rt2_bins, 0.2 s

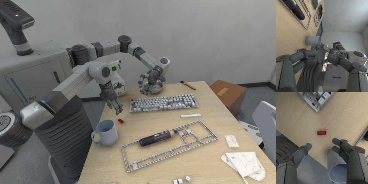R 442 224 112, -1 8 -100, 100 2 0, 54, tips 0 -37 145, 12 35 146, -12 35 146. L 515 368 188, 8 -96 -26, 1 -26 97, 25, tips 0 21 129, 12 -21 130, -12 -20 131. Camera 1000 -61 581, -65 55 -53, 69 71 -11

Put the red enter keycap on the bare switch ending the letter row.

0 126 139 109 117 127 128 144 128 128 128 128 128 128 128 128 128 134 139 141 98 127 128 205 128 128 128 128 128 128 128 128 128
